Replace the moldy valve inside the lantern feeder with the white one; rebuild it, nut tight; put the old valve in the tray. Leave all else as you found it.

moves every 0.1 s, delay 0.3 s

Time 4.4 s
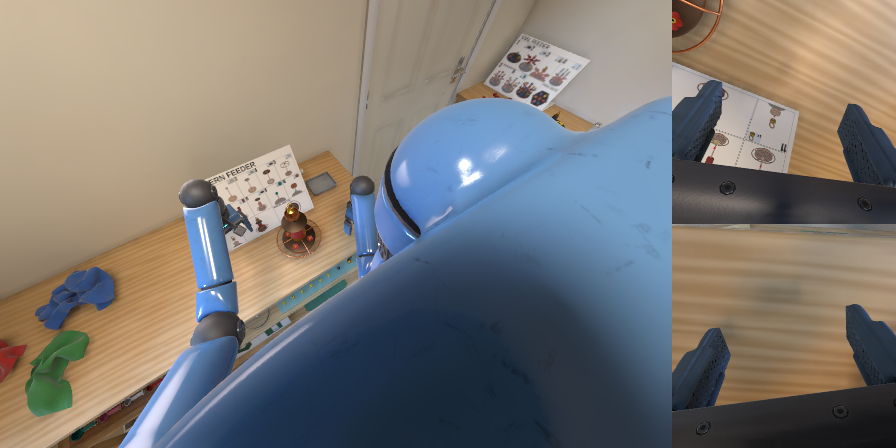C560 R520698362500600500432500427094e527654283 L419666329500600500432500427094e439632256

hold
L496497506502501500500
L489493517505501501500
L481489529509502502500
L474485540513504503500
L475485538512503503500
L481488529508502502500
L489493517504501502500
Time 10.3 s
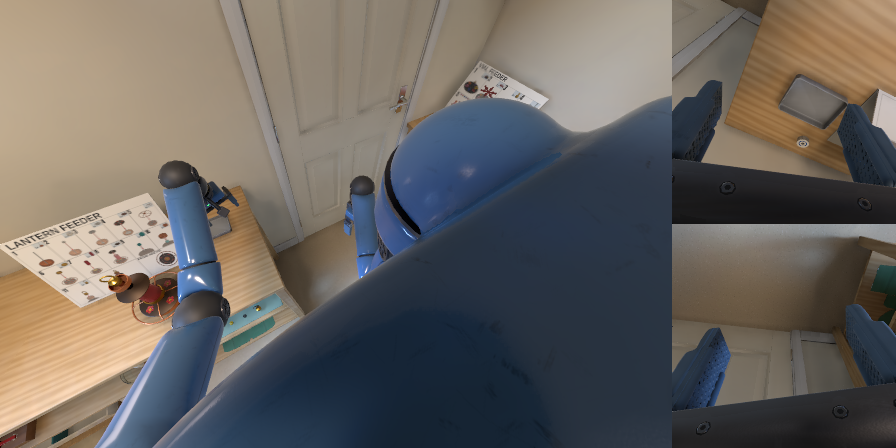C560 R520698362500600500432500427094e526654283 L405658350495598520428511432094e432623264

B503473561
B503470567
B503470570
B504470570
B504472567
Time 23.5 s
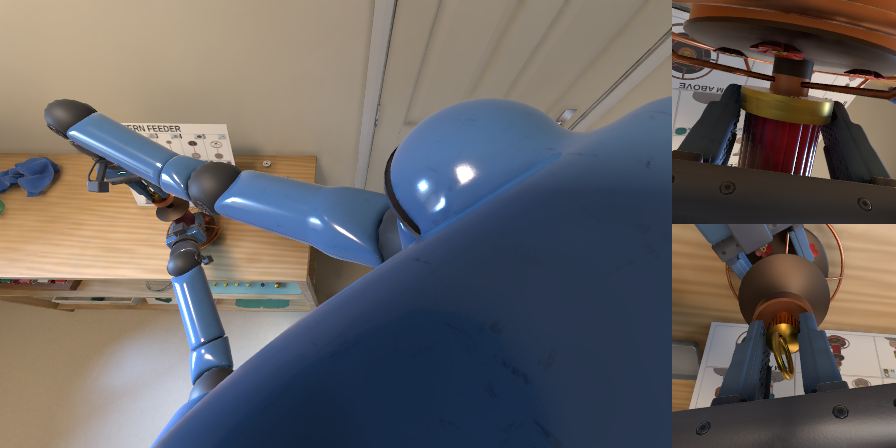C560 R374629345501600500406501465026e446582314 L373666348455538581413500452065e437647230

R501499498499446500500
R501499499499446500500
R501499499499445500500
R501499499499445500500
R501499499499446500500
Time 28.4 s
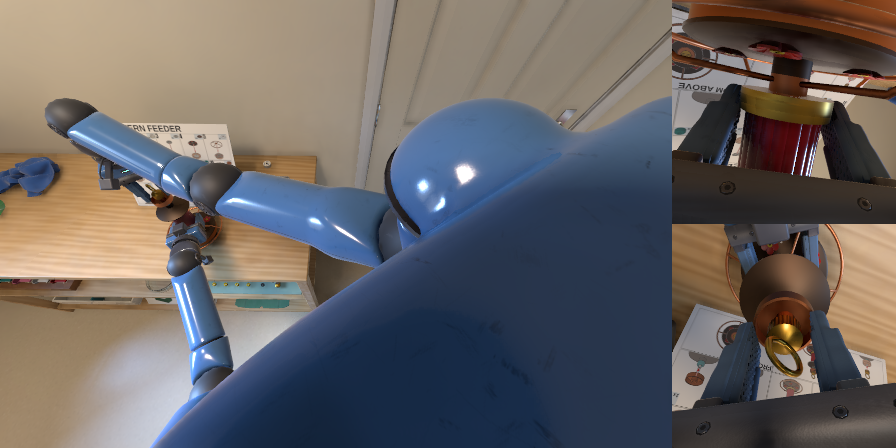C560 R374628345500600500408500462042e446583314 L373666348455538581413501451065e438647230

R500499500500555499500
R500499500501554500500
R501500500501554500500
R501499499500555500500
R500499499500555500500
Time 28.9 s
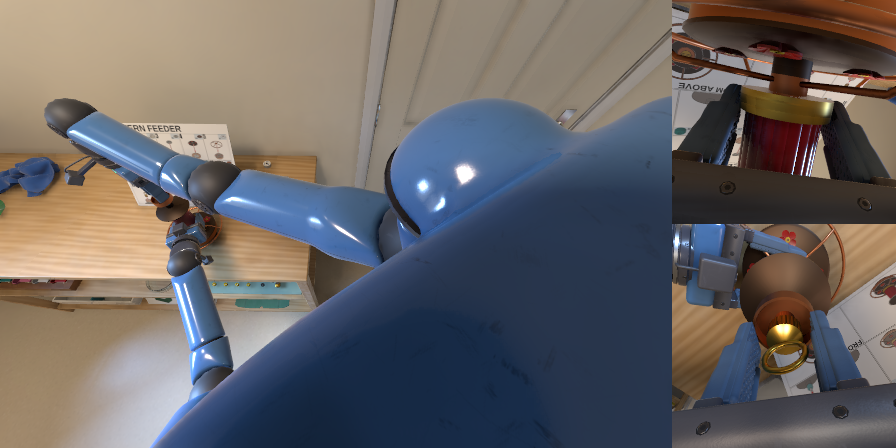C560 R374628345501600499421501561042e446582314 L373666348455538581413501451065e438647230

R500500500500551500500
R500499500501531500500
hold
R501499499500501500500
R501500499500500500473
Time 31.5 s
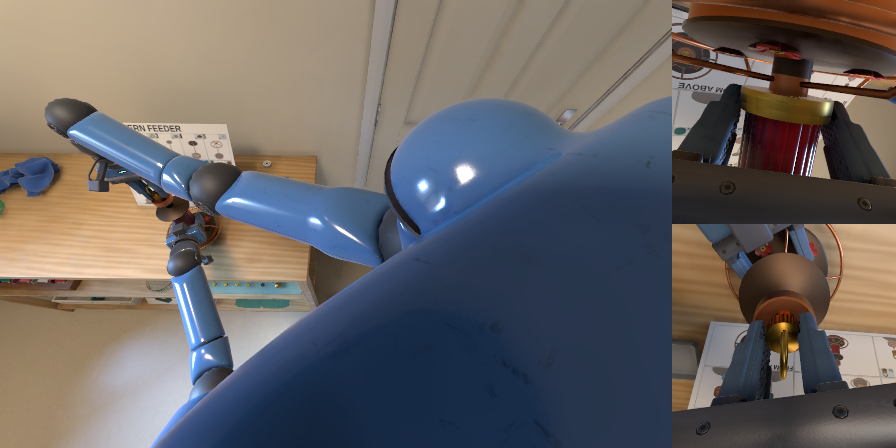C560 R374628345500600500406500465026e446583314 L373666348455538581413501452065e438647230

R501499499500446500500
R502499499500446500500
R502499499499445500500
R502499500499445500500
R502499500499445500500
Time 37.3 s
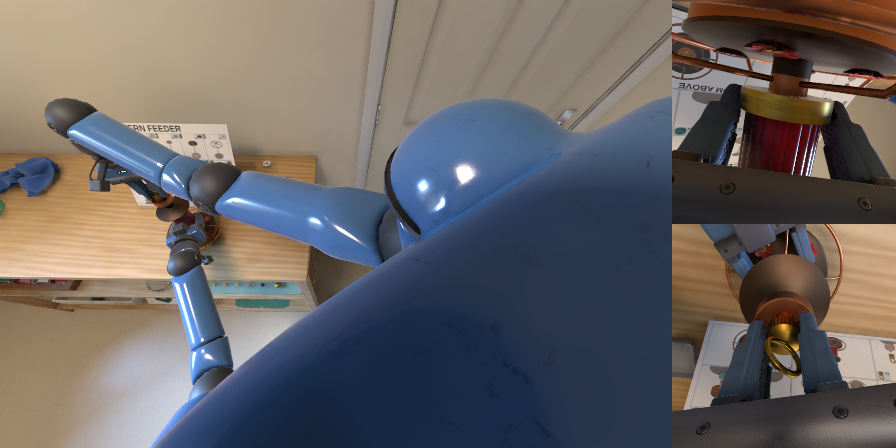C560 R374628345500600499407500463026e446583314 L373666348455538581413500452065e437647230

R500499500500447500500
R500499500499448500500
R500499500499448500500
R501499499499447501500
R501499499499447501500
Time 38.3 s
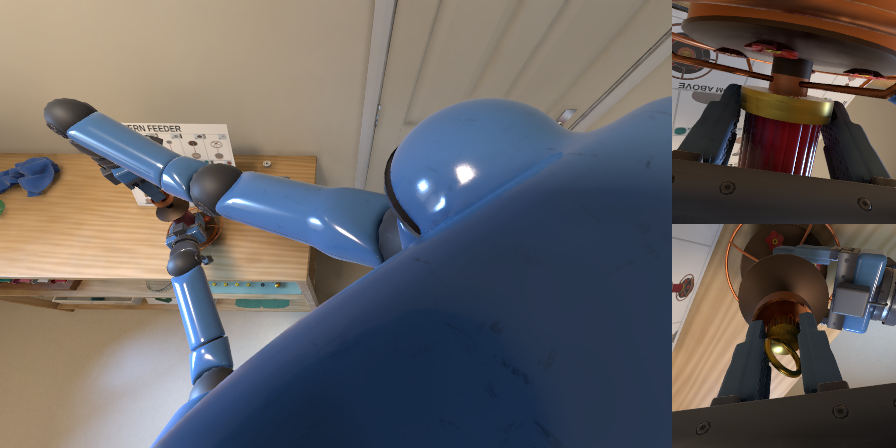C560 R374628345500600500566500425026e446583314 L373666348455538581413501452065e438647230

R500499500499447500500
R500499500499447500500
R501499500500447500500
R501499500500451500516
R500499500500470500500
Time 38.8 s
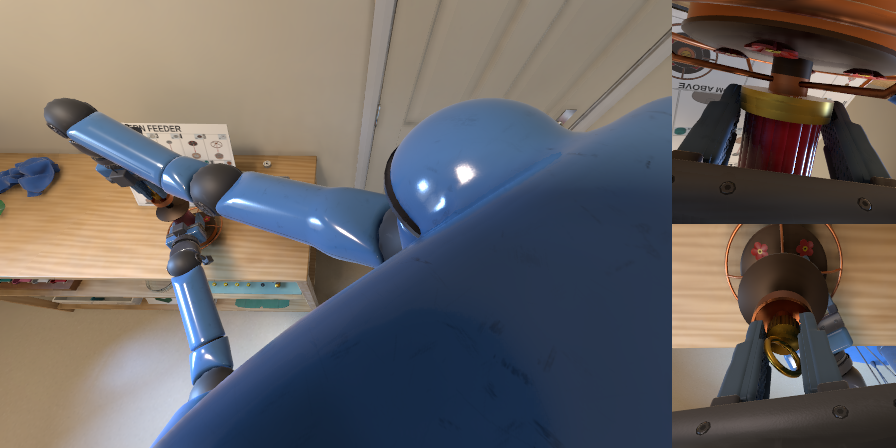C560 R374628345500600500597500526026e446583314 L373666348455538581413501452065e438647230

R500499500500489500500
hold
hold
R501500499
hold
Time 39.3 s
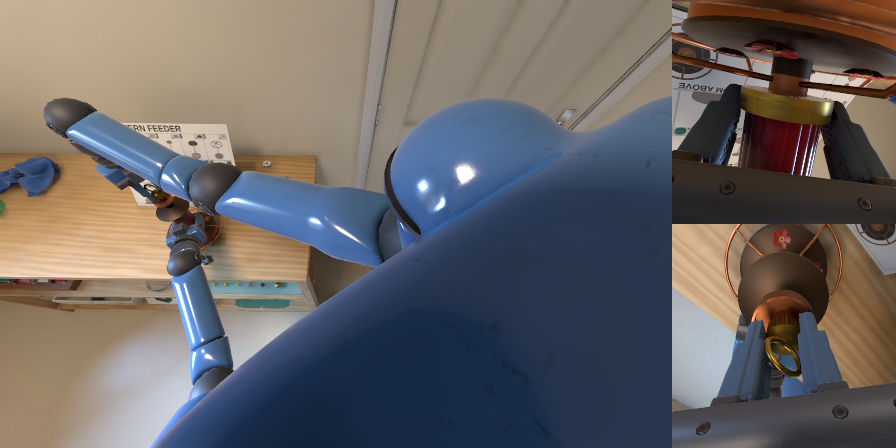C560 R374628345501600500559500581031e446583314 L373666348455538581413500452065e437647230

hold
hold
R500499500500523500500
R500499500500547500500
R501499500500554500500
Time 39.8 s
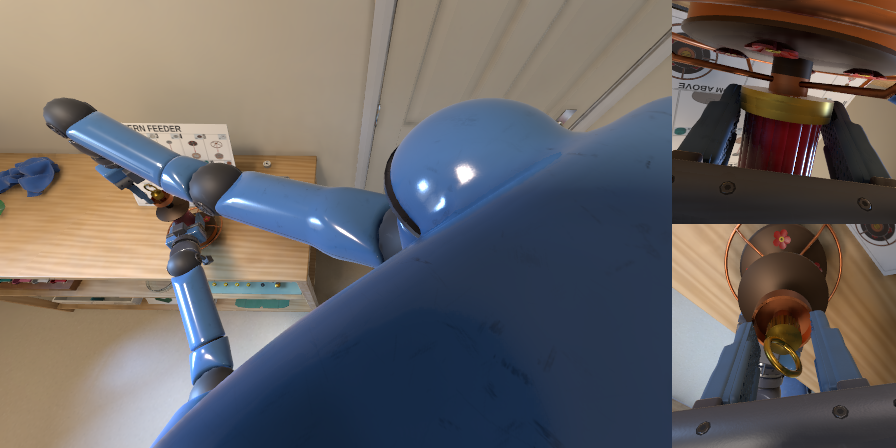C560 R374628345501600500559500581042e446583314 L373666348455538581413500452065e438647230

R501500499500554500500
R500500499500555500500
R500499500500555500500
R500499500500554499500
R501499500500554499500
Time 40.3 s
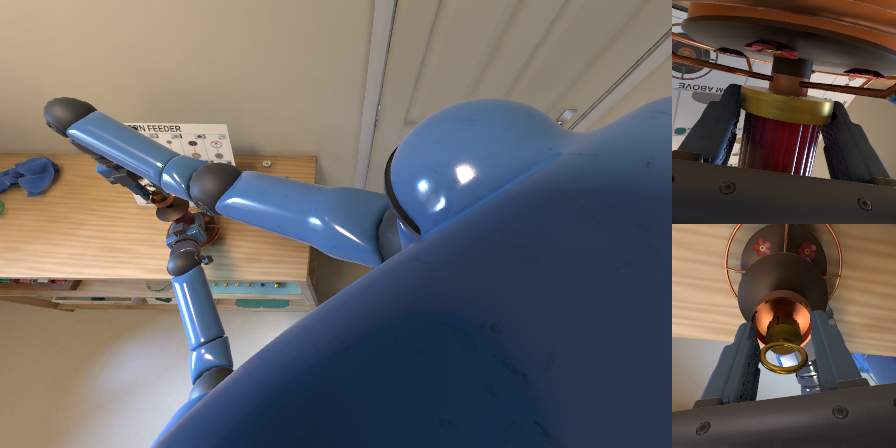C560 R374628345500600500596500528042e446583314 L373666348455538581413500452065e438647230

R501499499501555500500
R501500499501555500500
R500500499500554500500
R500499500500555500500
R501499500500555500500
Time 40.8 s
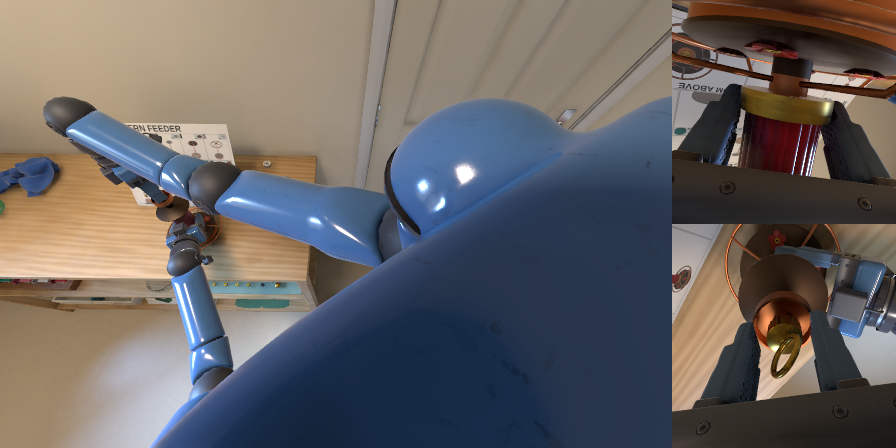C560 R374628345500600500565500424042e446583314 L373666348455538581413500452065e438647230

R501499500500554500500
R500500500500554500500
R500499500500555500500
R500499499500555500500
R500499499500554500500
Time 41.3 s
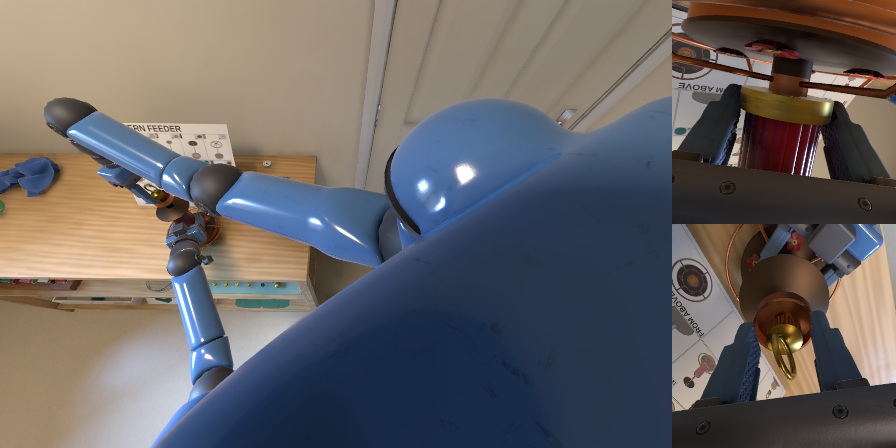C560 R374628345500600500467500406042e446584314 L373666348455538581413500452065e438647230

R501500499500554499500
R501500500500555500500
R500499500500555500500
R500500500500554500500
R500499500501554500500
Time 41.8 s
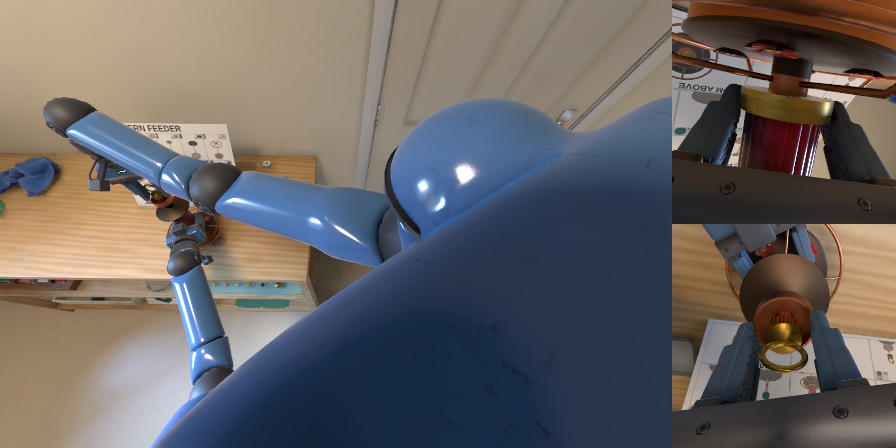C560 R374628345501600500402501481042e446583314 L373666348455538581413500452065e438647230

R501500499500554500500
R501499499500555500500
R501499500500555499500
R500499500500554500500
R500500500501551500500
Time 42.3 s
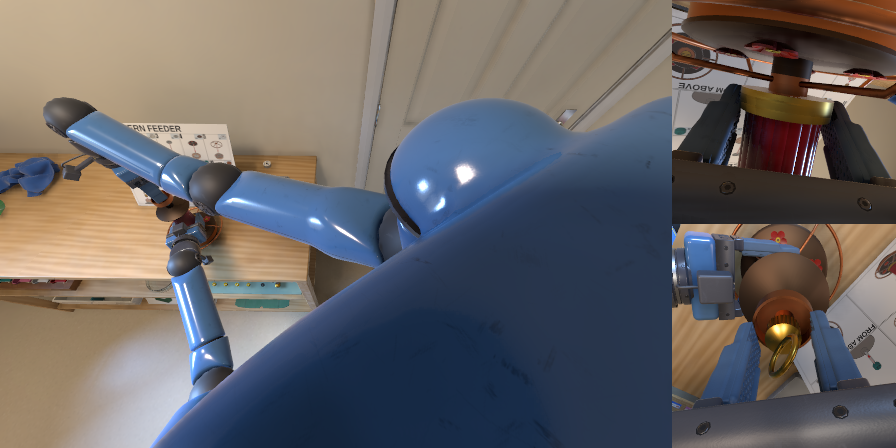C560 R374628345500600500434501576042e446583314 L373666348455538581413501452065e438647230

R501500499500532500500
R500499499
R500500500500501500500
R500499500500500500473
hold
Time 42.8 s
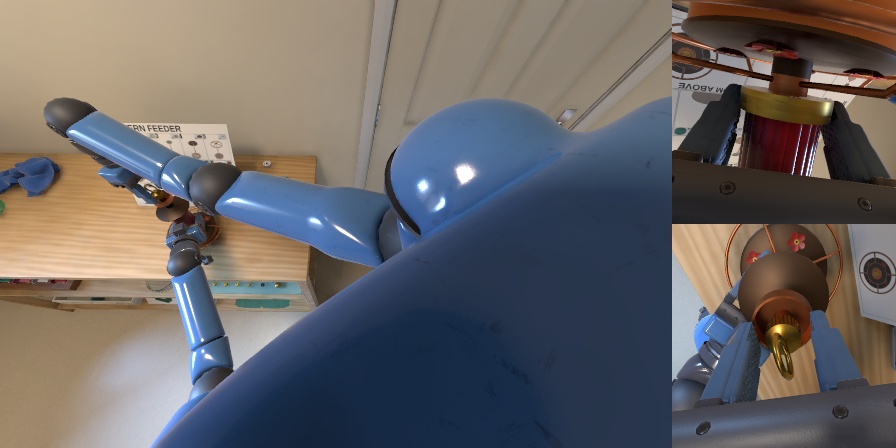C560 R374628345500600499518500598042e446583314 L373666348455538581413500452065e438647230

hold
hold
hold
hold
hold
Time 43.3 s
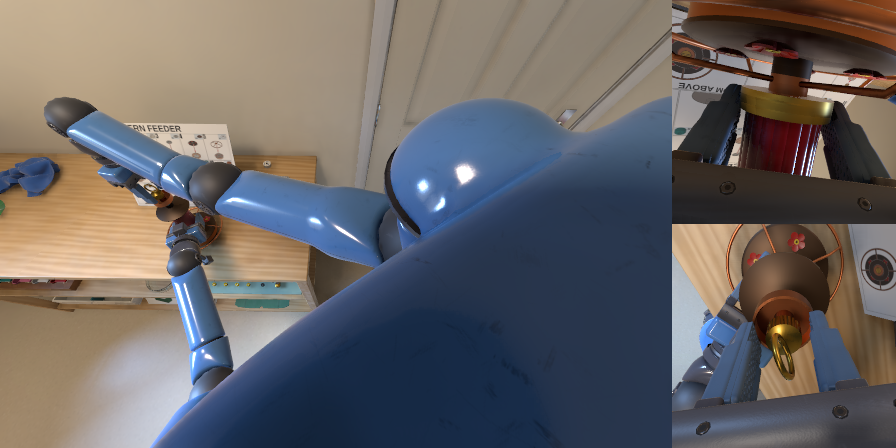C560 R374628345500600499520501598034e446583314 L373666348455538581413500452065e438647230

hold
R501499500500477500500
R501499500500453500500
R501499500500446500500
R501499500500446500500
R501499500500445500500
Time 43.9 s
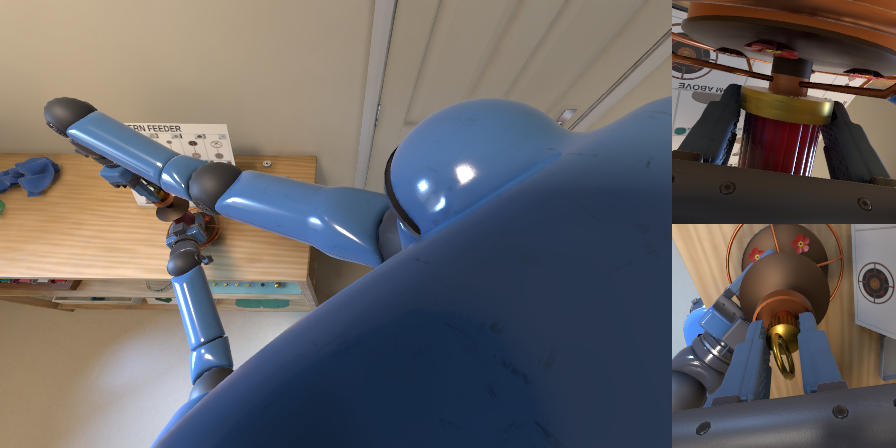C560 R374628345500600499495501600026e446583314 L373666348455538581413500452065e438647230

R501499500500445501500
R501499500500446501500
R501499500500446500500
R500499500500445500500
R500499500500445500500
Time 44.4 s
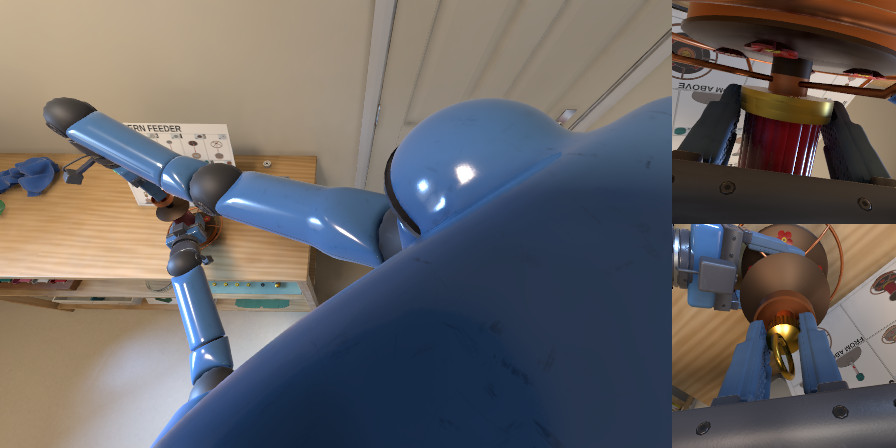C560 R374628345500600500411500546026e446583314 L373666348455538581413500452065e438647230

R500499500500445500500
R500499500499445500500
R500499500499446500500
R500499500500446501500
R500499500500445501500
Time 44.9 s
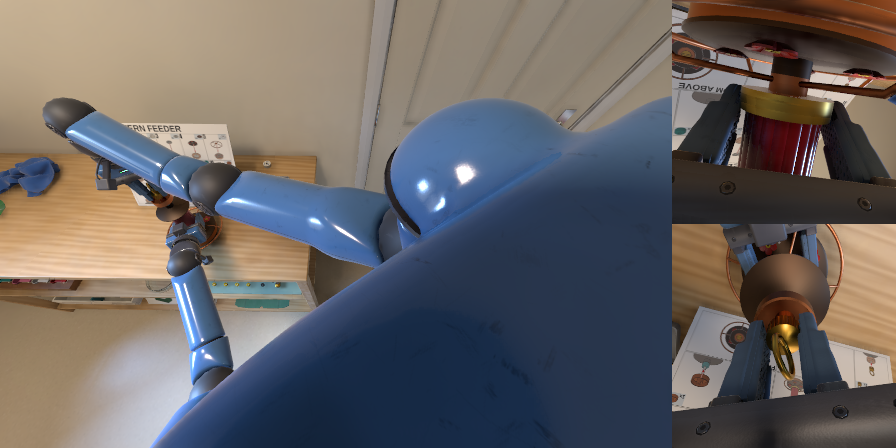C560 R374628345501600500416501446026e446583314 L373666348455538581413500451065e437647230

R500499500499445500500
R500499500499445500500
R500499500499446500500
R500499499499446501500
R501500499499445501500
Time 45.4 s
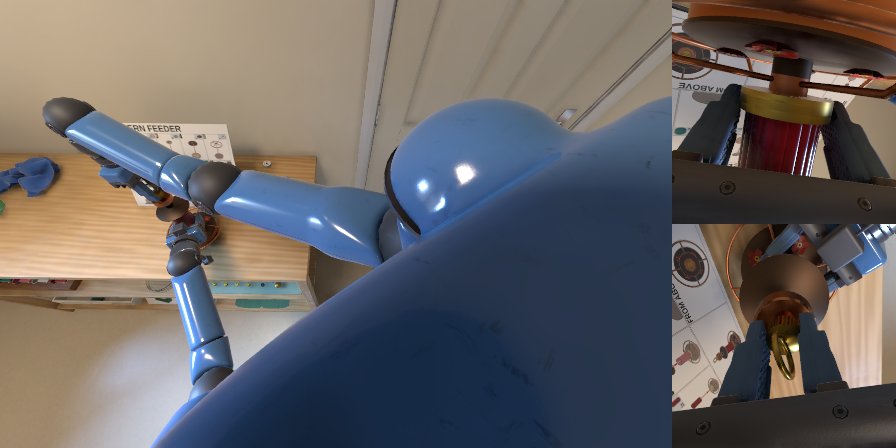C560 R374628345501600500504500400026e446582314 L373666348455538581413500451065e437647230

R501499499500445500500
R500499500500445500500
R500499500500445500500
R500499499500445500500
R500499499500446500500
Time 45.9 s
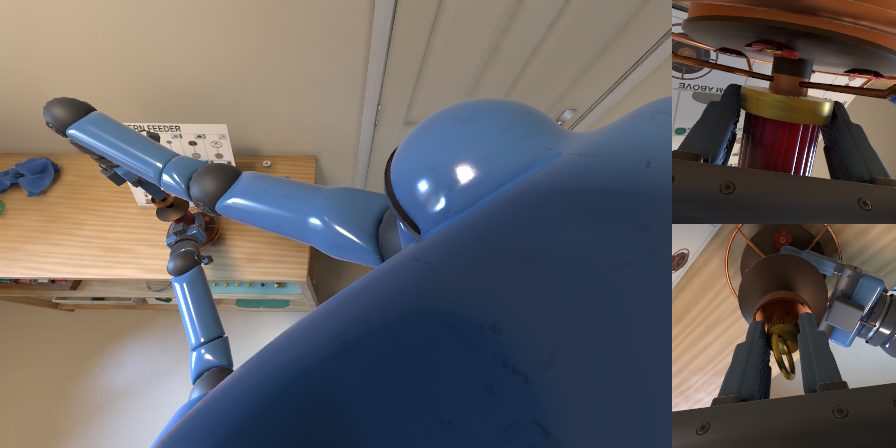C560 R374628345500600500588500453026e446583314 L373666348455538581413500452065e438647230

R500499499499446500500
R501499499499445500500
R501499500500449500516
R501499500500468500500
hold
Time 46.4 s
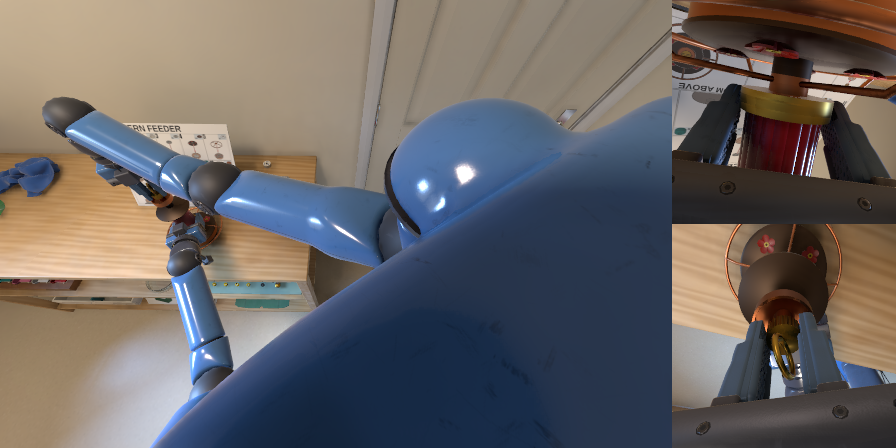C560 R374628345501600500590500543026e446583314 L373666348455538581413500451065e437647230

hold
R500500499
R500500499
hold
hold
R501500500500523500500
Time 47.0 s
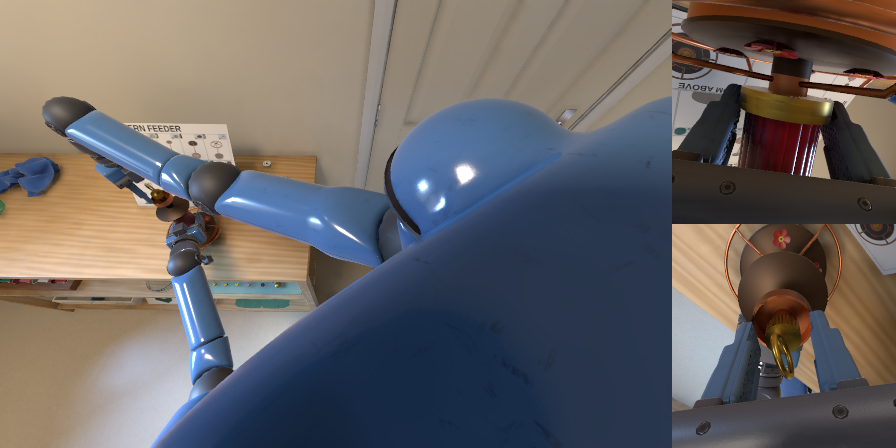C560 R374628345501600500559500581042e446583314 L373666348455538581413500451065e437647230

R501500500500546500500
R500499500500554500500
R500499499500554500500
R500499499500554500500
R501500500501554500500
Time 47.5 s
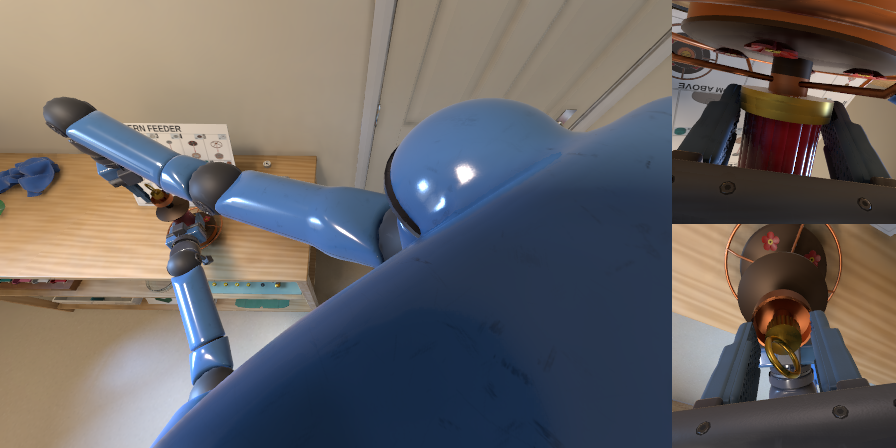C560 R374628345501600499588500547042e446583314 L373666348455538581413500451065e438647230

R501499500501554499500
R500499499500555499500
R500499500500555500500
R501500500500554500500
R501500500500554500500
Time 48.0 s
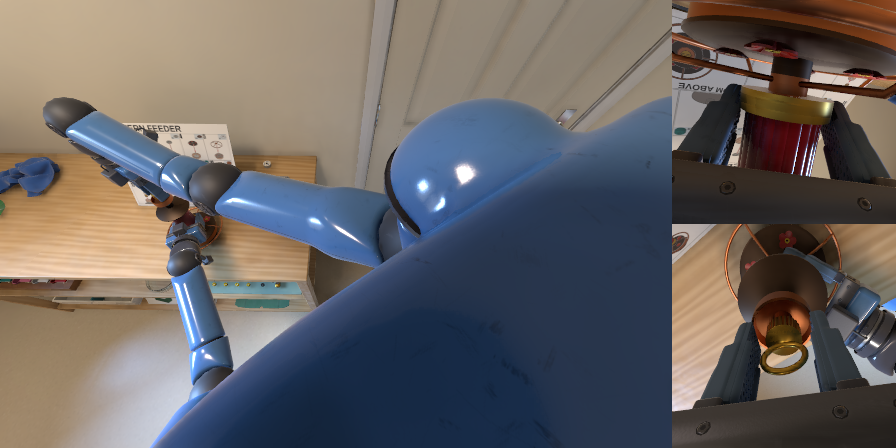C560 R374628345501600500590499457042e446583314 L373666348455538581413500451065e438647230

R500499499500555500500
R500499499500555500500
R501499500500554500500
R501500500500554499500
R500500500500554499500
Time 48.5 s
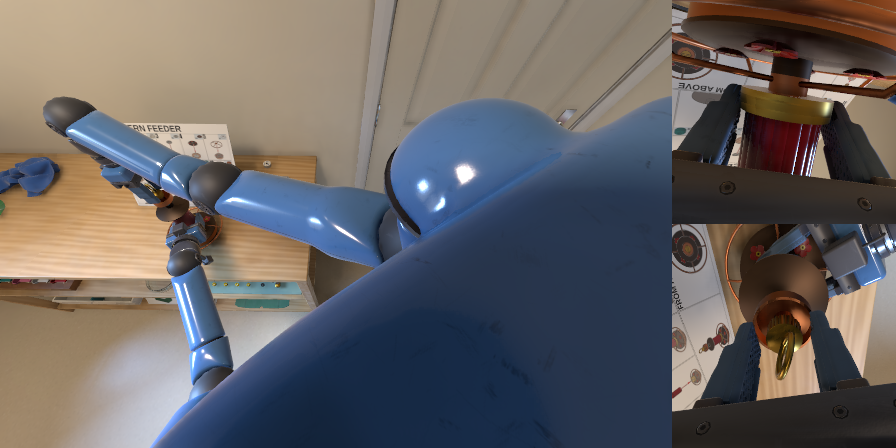C560 R374628345500600499508499400042e446583314 L373666348455538581413500451065e438647230

R500499499501554500500
R501499499501554500500
R501499500500554500500
R500499500500555500500
R500500500500555500500
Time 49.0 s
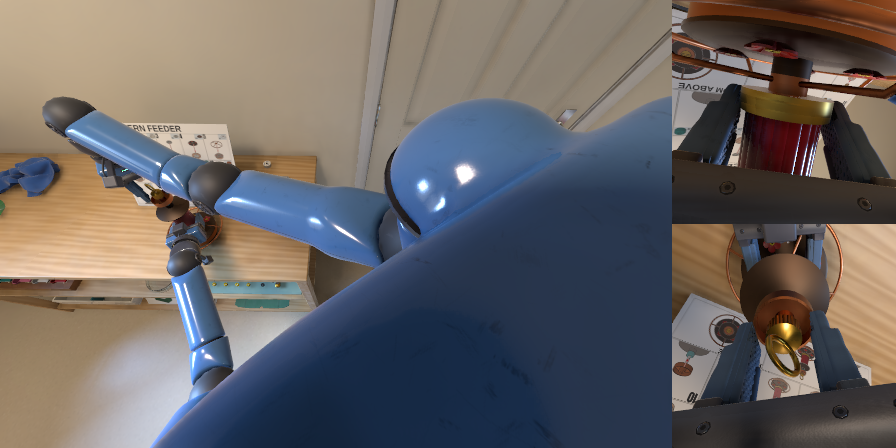C560 R374628345501600500413500451042e446583314 L373666348455538581413500451065e438647230

R500500499500554500500
R501499500500554500500
R501499500500554500500
R501500500501554500500
R500500499501551499500
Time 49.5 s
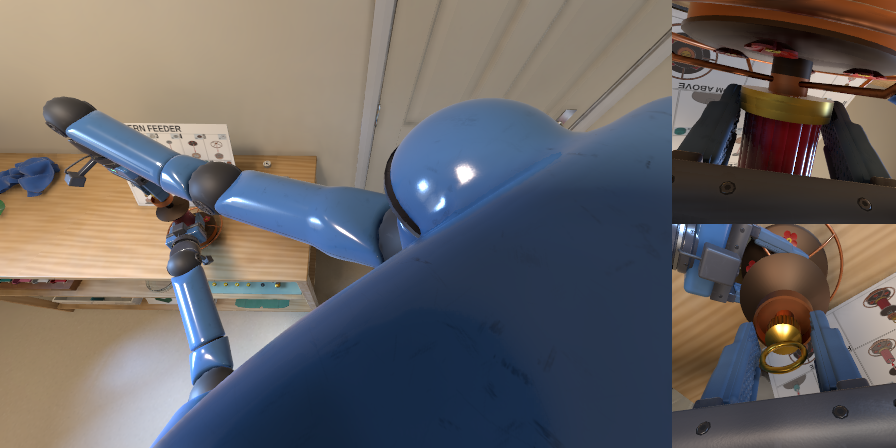C560 R374628345500600499414501551042e446583314 L373666348455538581413500451065e438647230

R500499499500532500500
hold
hold
R500499500500500500460
R500499500500500500460
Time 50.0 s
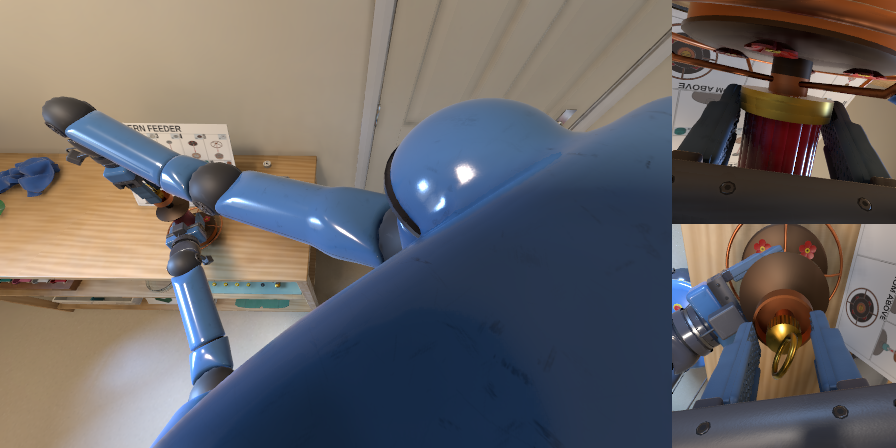C560 R374628345500600500476500597042e446583314 L373666348455538581413501452065e438647230

R500499499500500500460
hold
R501500500500500500471
hold
hold
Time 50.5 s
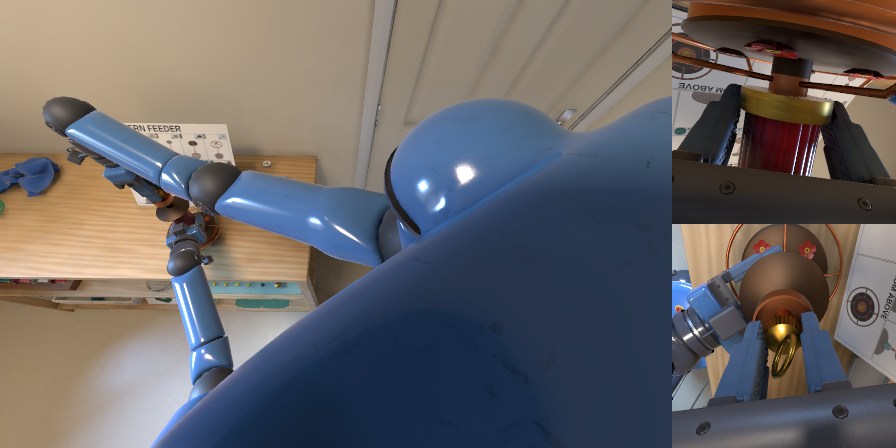C560 R374627345500600500477500597026e446583314 L373666348455538581413500451065e438647230

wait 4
R501500500500477500500
R501500500500454500500
R501500500500447500500
R501500500500446500500
R501500500500446500500
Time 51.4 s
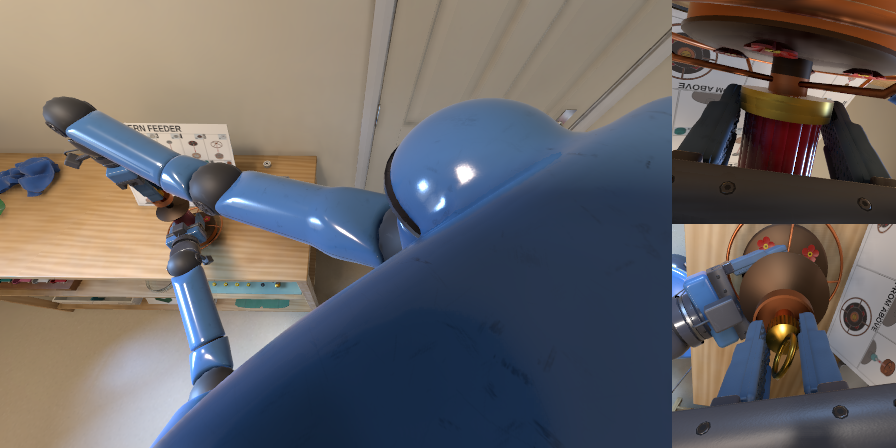C560 R374627345500600500454500589026e446583314 L373666348455538581413501452065e438647230

R501500500500446500500
R500500500499446500500
R500500500499446500500
R501500500500446500500
R500500500500446500500
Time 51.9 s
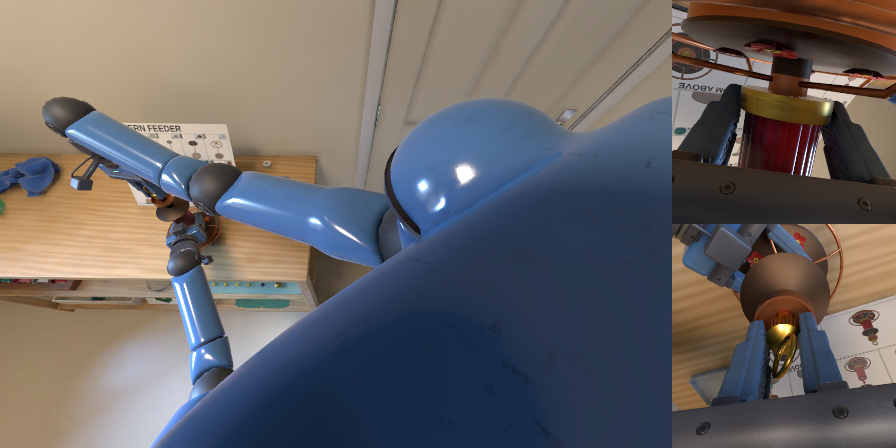C560 R374627345501600500401501517026e446583314 L373666348455538581413500452065e438647230

R500500500500446500500
R500500500500446501500
R500500500499446501500
R500500500499447500500
R500499500500447500500
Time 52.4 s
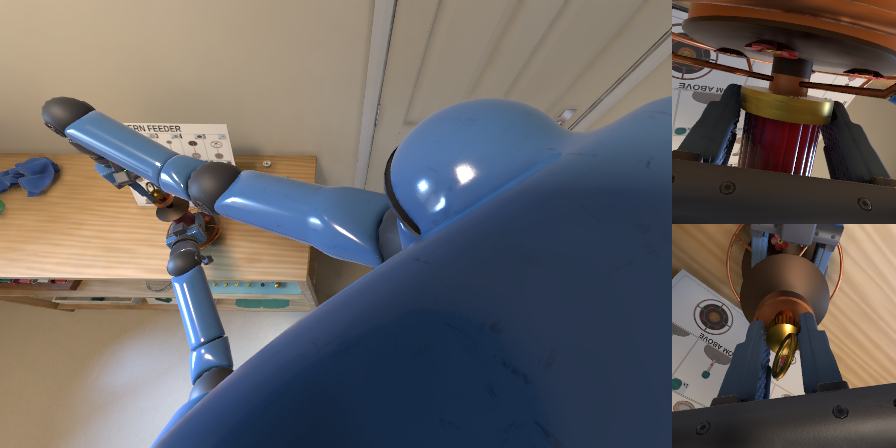C560 R374627345501600500443500418026e446582314 L373666348455538581413501451065e437647230

R500500500500446500500
R500500500500446500500
R500500500499446500500
R500500500499446500500
R500500499499446500500
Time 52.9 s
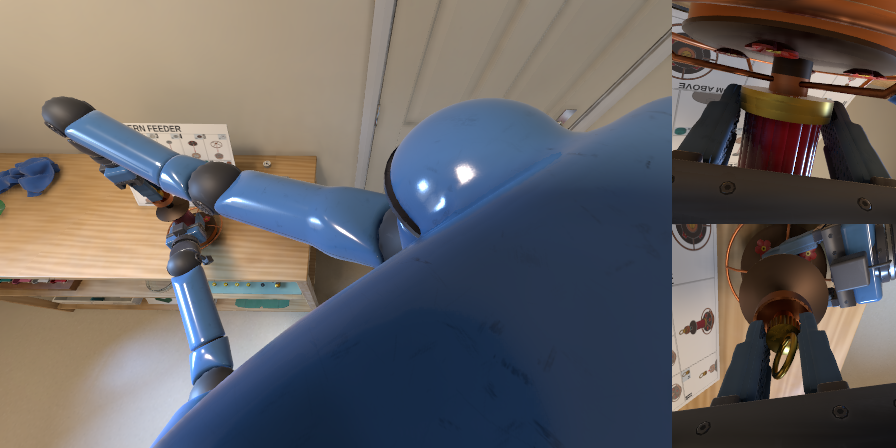C560 R374627345501600500541500409026e446583314 L373666348455538581413501451065e437647230

R500500499499446500500
R500500500500446501500
R501500500500446501500
R501499499500450500500
R500498500500469500500
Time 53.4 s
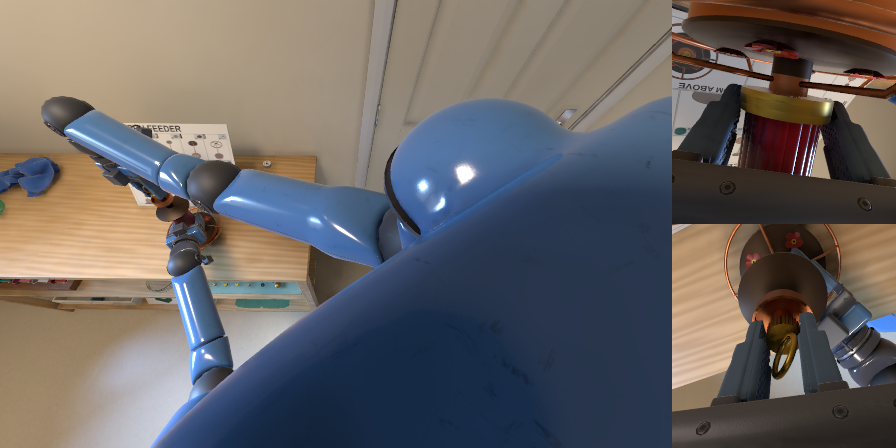C560 R374627345501600500599499488026e446582314 L373666348455538581413501451065e437647230

R500497500
hold
R501498499500500500500
hold
hold
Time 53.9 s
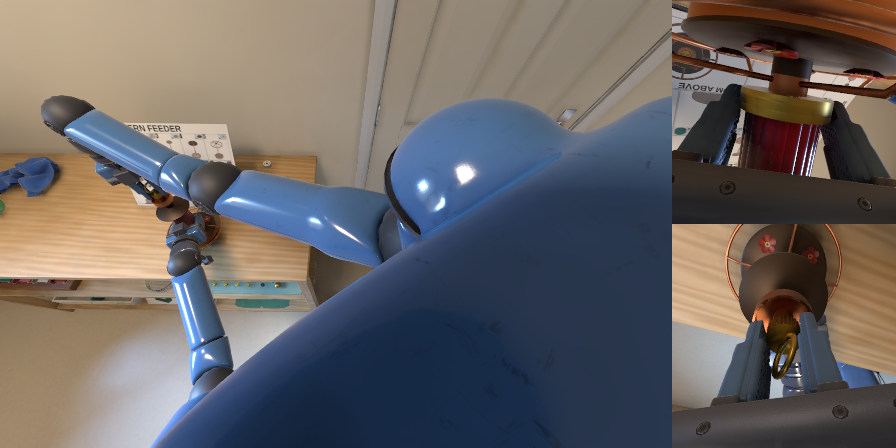C560 R374627345501600500589500545026e446582314 L373666348455538581413500452065e438647230

R500490500
R501482502500501500500
R505484508500505500500
R509493515500510500500
R515506526500518500500
R521519534500524500500
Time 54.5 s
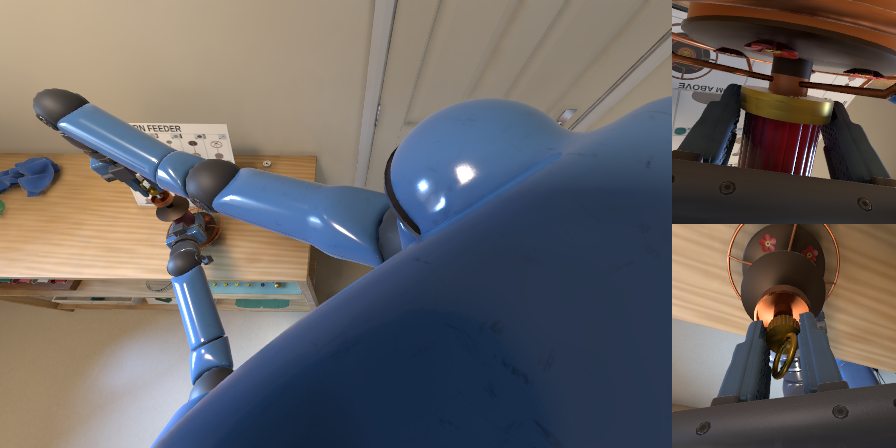C560 R374623345501600500589500545026e446580314 L373666348455538581413500452065e438647230

R525528534500528500500
R526533530501530501500
R528536523501531501500
R530538515501532501500
R532539508501534501500
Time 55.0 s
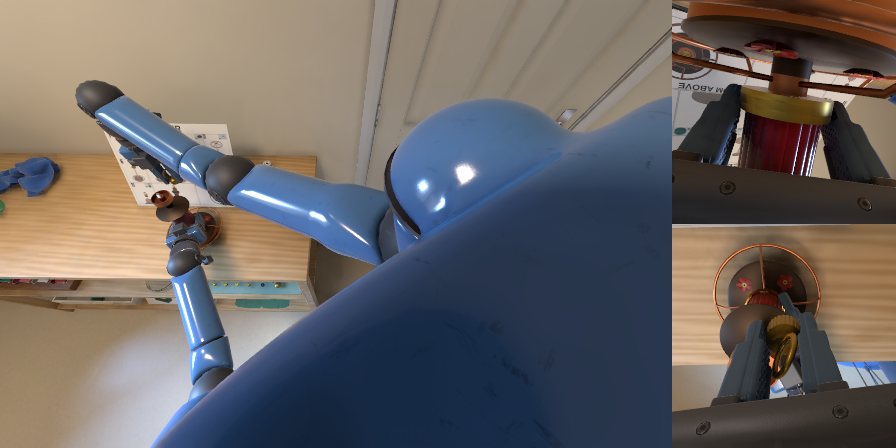C560 R383629360500600499600500509026e451587322 L373666348455538581413500452065e438647230

R533540504500536501500
R535539503500537500500
R536537503499537500500
R535537505499536499500
R532539507499532499500
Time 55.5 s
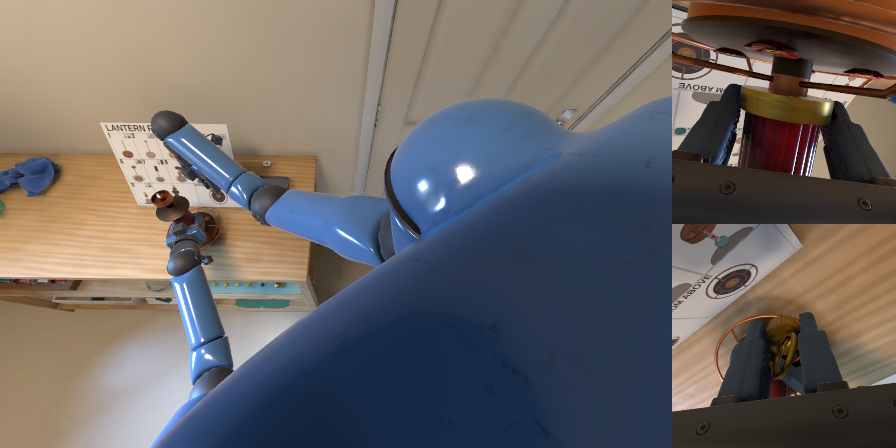C560 R400650368498600501585502448026e464611323 L373666348455538581413500452065e438647230

R524542506499524499500
R515542504499515499500
R507533502500507499500
R503522500500502500522
R500510499
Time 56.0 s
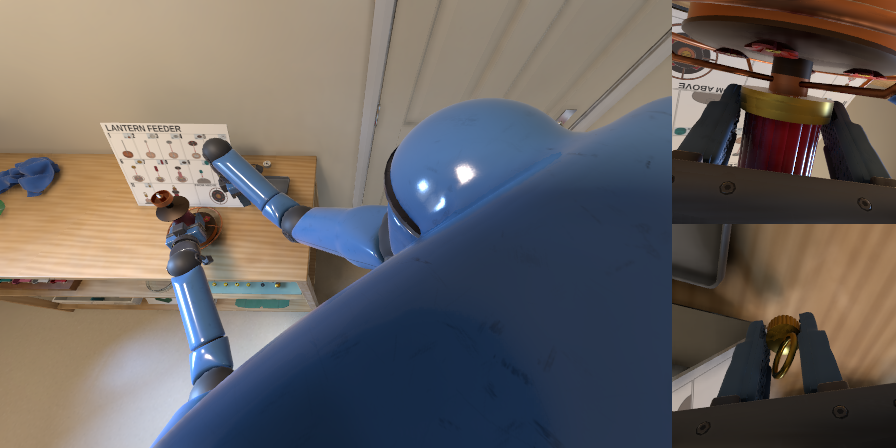C560 R417673371500600500539500408026e478627320 L373666348455538581413500451065e437647230

R500502499
hold
hold
hold
R500500500
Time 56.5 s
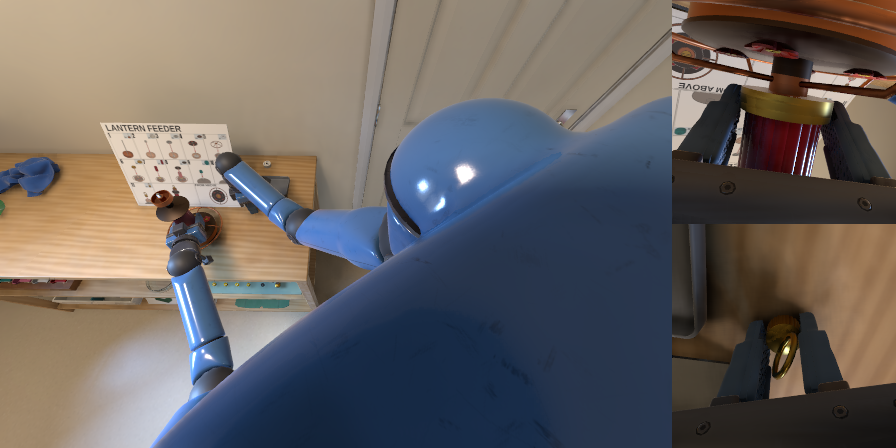C560 R419684371501600499533499406033e479628320 L373666348455538581413500452065e438647230

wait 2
L500492500
L500485500
L501480500
L501480500
L500479500
